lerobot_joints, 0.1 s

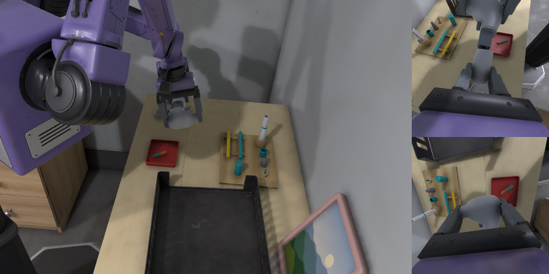R joints 148 -13 14 122 -13 -37 10, 395 -198 896, -3 -29 -96, -63 75 -21, 82. L joints 83 2 67 50 -4 -80 86, 494 -102 862, -45 -59 -66, -65 73 -21, 38. Torso joints 755. Base. Camera -225 -663 1517, 64 40 -66, 58 -81 7
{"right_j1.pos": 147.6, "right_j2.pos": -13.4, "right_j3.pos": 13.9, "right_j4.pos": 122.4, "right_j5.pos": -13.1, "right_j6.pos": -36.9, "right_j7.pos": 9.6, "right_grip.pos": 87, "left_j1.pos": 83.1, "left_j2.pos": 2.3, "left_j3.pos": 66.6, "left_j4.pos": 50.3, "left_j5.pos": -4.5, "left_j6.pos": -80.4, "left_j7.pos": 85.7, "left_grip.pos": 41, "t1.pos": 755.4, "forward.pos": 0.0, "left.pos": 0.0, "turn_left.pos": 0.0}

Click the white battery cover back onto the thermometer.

{"right_j1.pos": 147.7, "right_j2.pos": -13.4, "right_j3.pos": 13.9, "right_j4.pos": 122.4, "right_j5.pos": -13.1, "right_j6.pos": -36.8, "right_j7.pos": 9.6, "right_grip.pos": 76, "left_j1.pos": 83.3, "left_j2.pos": 2.5, "left_j3.pos": 66.4, "left_j4.pos": 51.9, "left_j5.pos": -4.9, "left_j6.pos": -78.9, "left_j7.pos": 85.7, "left_grip.pos": 31, "t1.pos": 755.5, "forward.pos": 0.0, "left.pos": 0.0, "turn_left.pos": 0.0}
